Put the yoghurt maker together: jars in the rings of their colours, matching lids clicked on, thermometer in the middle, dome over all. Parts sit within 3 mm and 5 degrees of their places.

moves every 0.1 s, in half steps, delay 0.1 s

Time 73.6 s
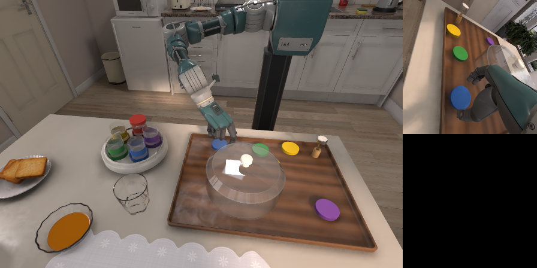C539 R513618392500600499578500438069t515505625i524588625m506588625r490540566l478539559e471558483

R500520504
R502528506
R502526504t500502500i500497500m500497500
R502522504t500508500i500492500m500492500
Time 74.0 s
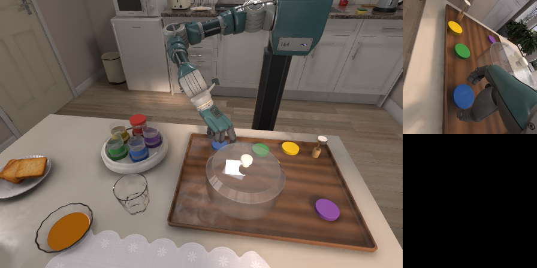C539 R512622393500600499578500438069t515505625i524588625m506588625r490540566l478539559e472559483

R502514502500500500500t500511500i500488500m500488500
R502506502t499511500i500494500m500490500
Rt499499500i499500500m500499500
Rt500504500i500499500m500500499r500500499
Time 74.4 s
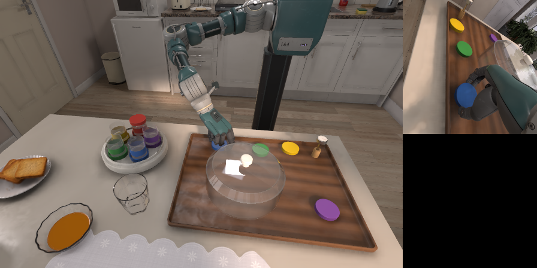C539 R512625393500600499578500438054t515511625i524580626m506580626r490540566l478539559e472560482

Rt501508499i500496500m500498499r500500497l501500498
Rt501512499i500494500m500495499
Ri499494499r500500497l501501497
Rt501512499i499492499m500493499r500500497
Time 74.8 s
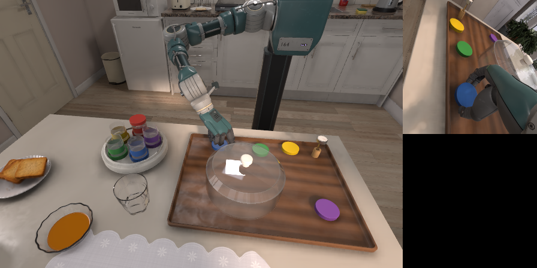C539 R512625393500600499578500438053t515512624i524580626m506580625r490540564l479539558e472560482

Rm500493499l501500498
Rr500500497l500500498
Rl500500498
hold
R502490502r500501497l500501498
R500478500
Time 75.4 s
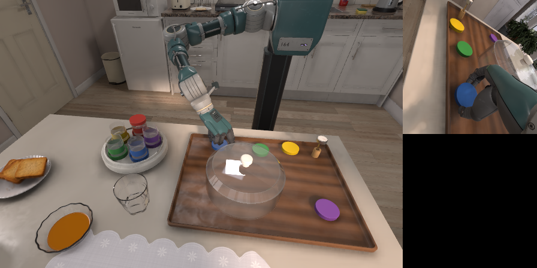C539 R512625393500600500578500438053t516512624i524580625m506580625r490540560l479540554e472560482

R496458498500502500500
R490442497500504500500r500501498l500501498
R472434494500510500500
R451436487500516500500
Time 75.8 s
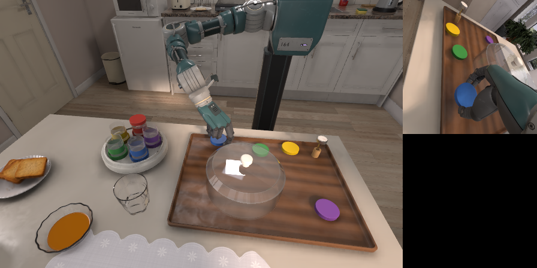C539 R511618392500600500577500437053t516512625i524579625m506580625r490541557l478541552e471558483

R429446482500524500500r499501499
R413458477500530500500
R402466475500532500500
R401470475500534502500
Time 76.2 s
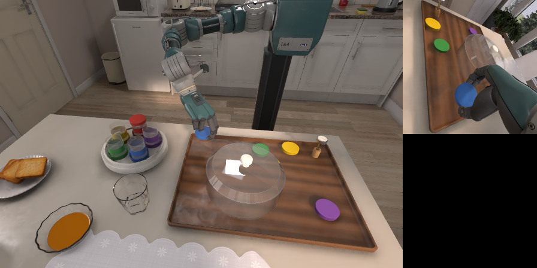C539 R495607388500600500565500424053t516512625i524579625m506580625r490542556l478542551e470555485

R399470476500534502500e500486494
R399470476500534502500
R398470474500532502500
R400474473500532502500
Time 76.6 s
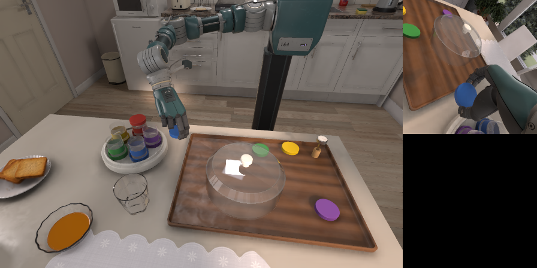C539 R477601384500600500548500412053t516512625i524579625m506580625r489542556l478542551e470552484

R398480474500534502500
R401486475500534502500
R411492479498530502500
R427494482498526502500
